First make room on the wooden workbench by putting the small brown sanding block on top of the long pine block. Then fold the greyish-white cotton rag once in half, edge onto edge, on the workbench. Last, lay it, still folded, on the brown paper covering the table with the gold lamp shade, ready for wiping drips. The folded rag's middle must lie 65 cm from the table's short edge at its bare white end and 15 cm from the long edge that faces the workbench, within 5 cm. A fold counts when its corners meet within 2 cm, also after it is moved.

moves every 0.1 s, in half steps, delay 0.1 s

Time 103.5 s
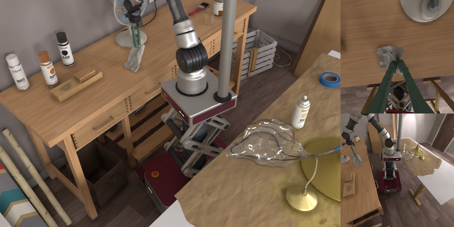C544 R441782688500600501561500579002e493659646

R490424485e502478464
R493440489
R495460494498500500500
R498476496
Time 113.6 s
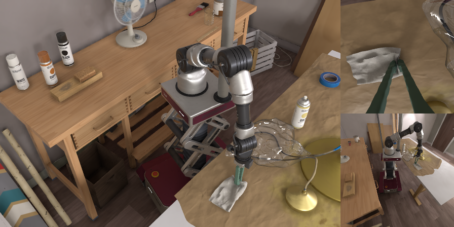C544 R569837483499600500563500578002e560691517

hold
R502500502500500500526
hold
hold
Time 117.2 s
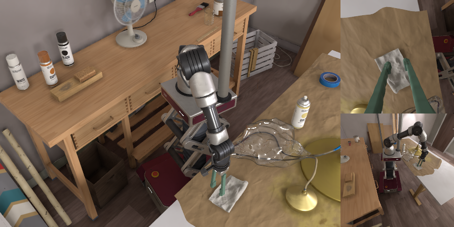C544 R541829462500600500427500569037e521690509

R482532486498474500500
R491522493500484500500
hold
R500502502
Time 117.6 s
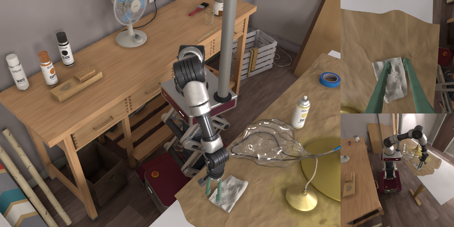C544 R539833461501600500421500561037e518695506

hold
R502500502
R502500502498498500481
R502502504498492498500
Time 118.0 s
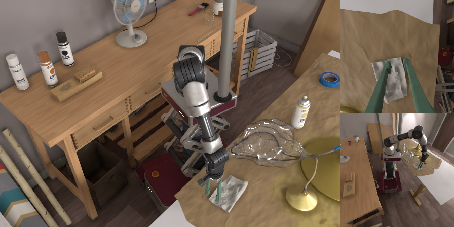C544 R539833461501600500420501560037e518695507

R505506508496488496500
R503508510495486494500
R503508510495486492500
R503508506
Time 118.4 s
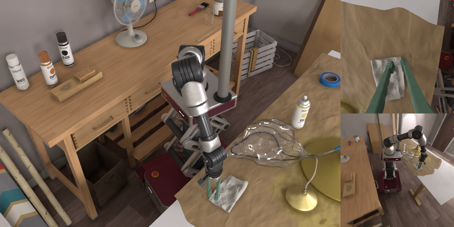C544 R539834462505600497415506552018e515694507

R502510504
R504510502
R504510502
R502512502
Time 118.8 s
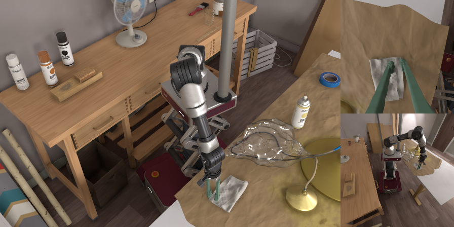C544 R540837462506600497415507552018e515696506

R502512502
R502512502
R500510504
R500510504
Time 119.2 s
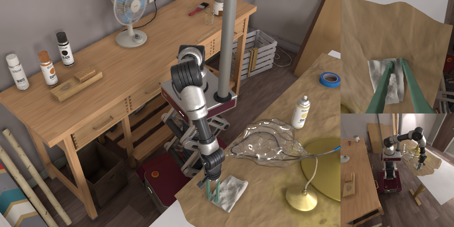C544 R540839462506600496415507552018e516698505

R502500502
hold
R502500502
hold
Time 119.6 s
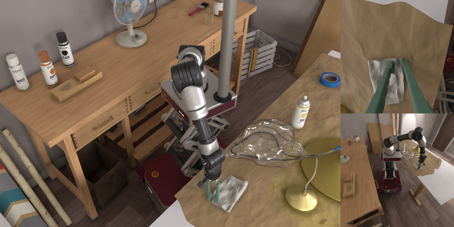C544 R540839462506600497415507552018e516697505

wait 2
R502502504
R502504502498498500491
R502504502500498500491
R502504502500500500494
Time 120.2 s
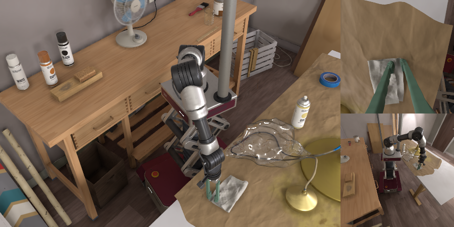C544 R539839462506600496414507551008e516698505

hold
R502504504500500500495
hold
hold
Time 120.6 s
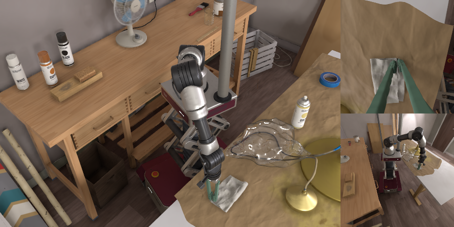C544 R540839462506600496414507551001e516698505

hold
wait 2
R500496504
R500492504500500502517
R502492502
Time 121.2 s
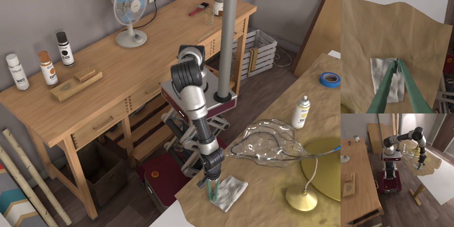C544 R539838462506600496414507551006e516697506

hold
hold
R502498502
R502490502
R502482504500502500510
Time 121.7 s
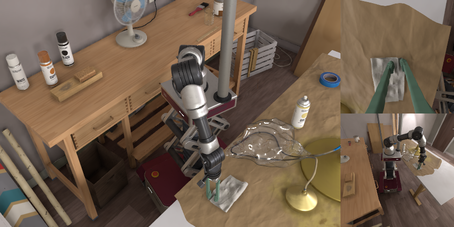C544 R540837462505600496414507551018e516696506

R502476504502508504500
R502474502505514508508
R502480502507514509500
R502488502505510508500
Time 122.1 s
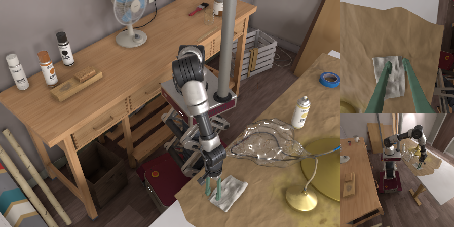C544 R540833462502600498418503557034e519693507

R502494502502506504500
R502498502
hold
hold
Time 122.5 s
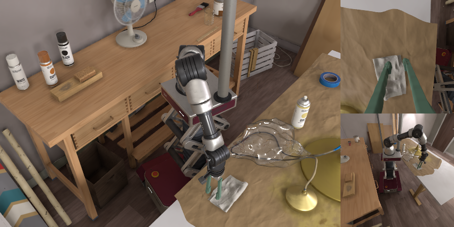C544 R539832462500600500420500560034e520693507

R507500507
R514500517500502500500
R528500531
R537498544500504500500
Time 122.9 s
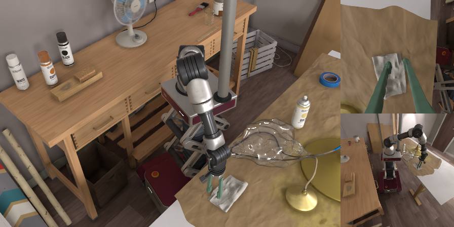C544 R542832466500600500421500561034e523691508

R548500555500506500500
R553500560500506500500
R556500564500506500500
R555500562500508500497
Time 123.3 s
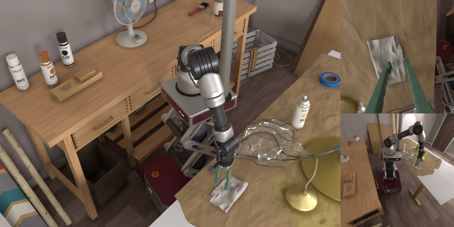C544 R554832480500600500424500565034e534687512

R551500557500506500500
R542500550500506502500
R530500535
R521500522502502500500
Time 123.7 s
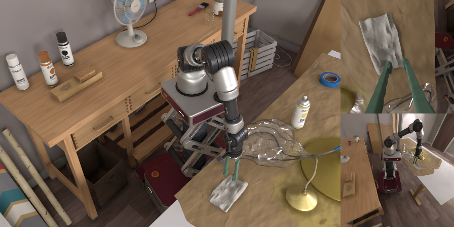C544 R562832488500600499427500568031e546684516

R509500511
hold
hold
R502502502500500500487
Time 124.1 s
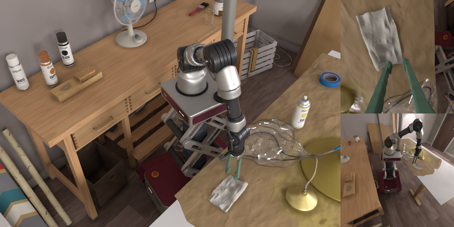C544 R563832489500600500427500568031e546684516

R502504504498502498500
R503506508496506496500
R503508510496508496500
R503510508498506498500
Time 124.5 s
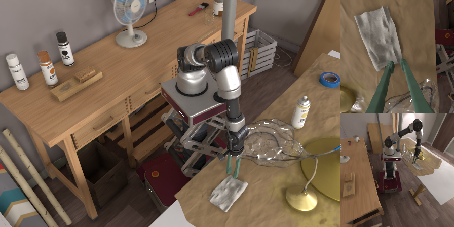C544 R563833490502600498429503571018e548684517

R503510508498506498500
R503508508496508496500
R503508510496508496500
R503510508498506498500
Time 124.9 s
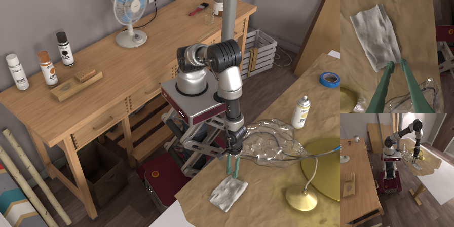C544 R563835491504600495433506574018e551685517

R503510506498504498500
R502510504
R502512504500500500500
R502512502
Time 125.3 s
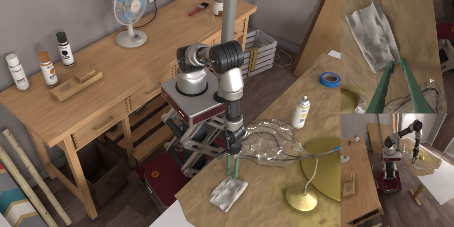C544 R563837492505600494435508575018e553686517

R502512502
R502512502
R502512502
R502500502
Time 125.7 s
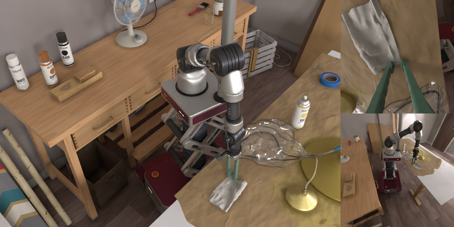C544 R563839492505600495435507575018e553688516

hold
R502500500
hold
R502500502
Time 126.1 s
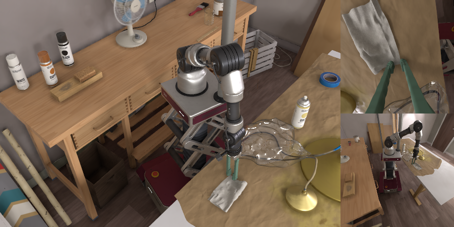C544 R563839492505600494435507575018e553688516

hold
hold
R502502502
R502506502500500500491
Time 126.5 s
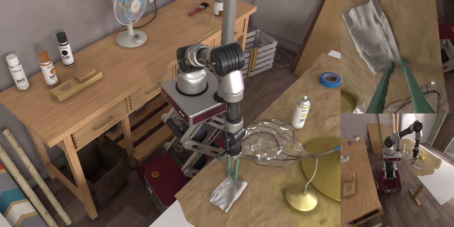C544 R563839492505600494435507575018e553688516

R502506502500500500491
R502504500500500500493
R502504500
R502504502500500500495
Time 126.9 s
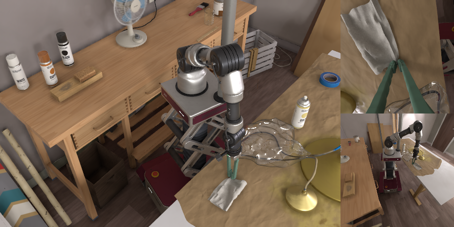C544 R563839492505600495435507575003e553688516

hold
hold
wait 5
R500496504
R500492504500500502516
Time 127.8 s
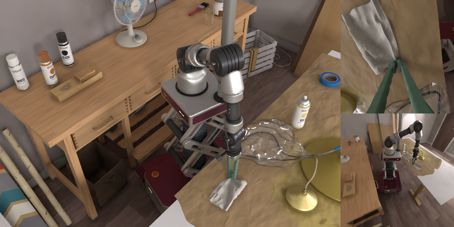C544 R563839492505600494435508575001e553688516

R502492502
hold
R502500502
R500500502
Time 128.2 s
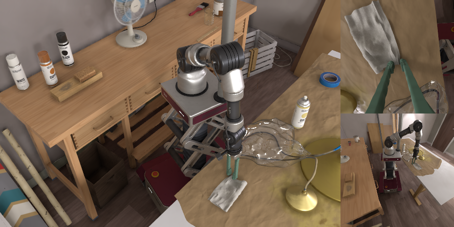C544 R563838492505600494435507575018e553687516

R502492502
R502482502500498500512
R498474500504492504500
R494472497507486509514
R495478492507486509500
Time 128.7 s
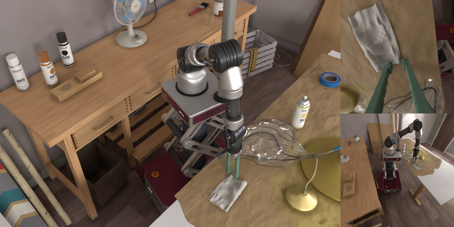C544 R562833491502600497430504572036e550683518

R498486496507490505500
R498494498504494504500
hold
hold
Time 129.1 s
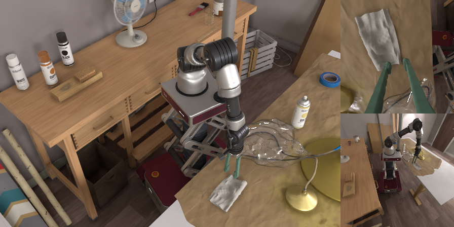C544 R562831490499600500427499568036e547683517

hold
hold
hold
hold
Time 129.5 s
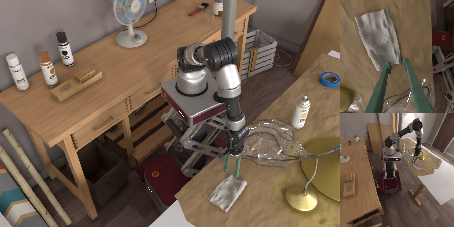C544 R562831490499600500427499568036e547683517

R502502504
hold
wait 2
R500494498500500500505
R495486491500500500520
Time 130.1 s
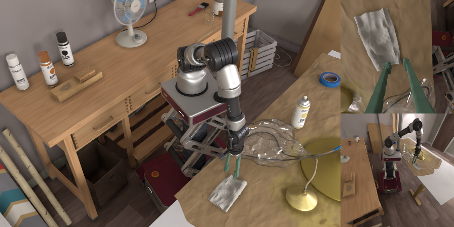C544 R562831490499600500427499568036e547683517

R486474481
R479464474500500500526
R472454467500498498500
R467448461500498500521
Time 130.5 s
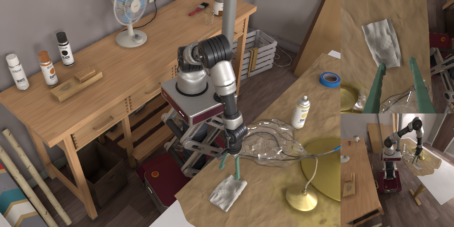C544 R557823485500600500426500568076e538679518

R470450463500498500500
R477460470500498500506
R484472480
R490482487
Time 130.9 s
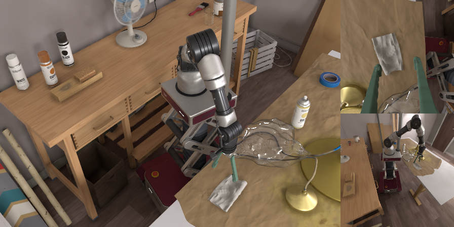C544 R551814477500600500425500567096e530675520

hold
R502498500
hold
hold
hold
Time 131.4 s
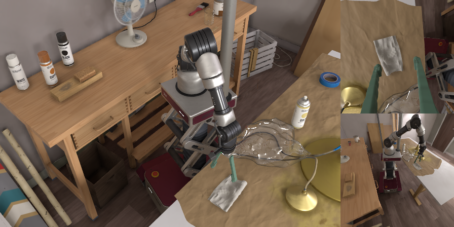C544 R551813477500600500426500567096e529675520

hold
hold
hold
hold
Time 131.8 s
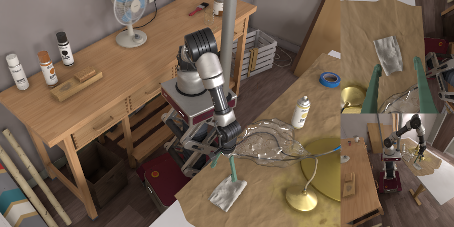C544 R551813477500600500426500567096e529675520

hold
hold
hold
hold
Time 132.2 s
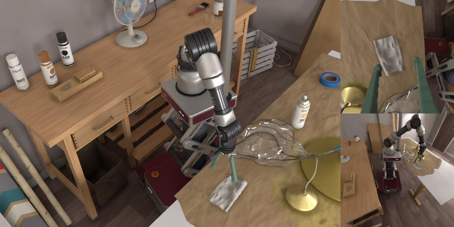C544 R551813477500600500426500567096e529675520

done
